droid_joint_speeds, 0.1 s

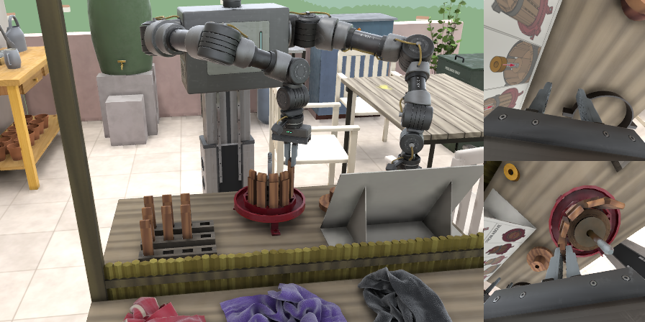R joints 97 -18 -112 90 -66 7 54, 403 99 208, -1 0 -100, -60 -80 0, 8. L joints 79 56 -122 87 -48 -4 -142, 455 480 50, 0 0 -100, -99 -12 0, 48. Torso joints 868. Base. Camera 1662 -349 802, -89 21 -41, 23 97 -2

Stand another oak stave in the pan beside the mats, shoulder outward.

[-0.06, -0.07, -0.07, -0.06, 0.01, -0.06, -0.03, 1.00, 0.00, 0.00, 0.00, 0.00, 0.00, 0.00, 0.00, 0.56, 0.000, 0.000, 0.000, 0.00]
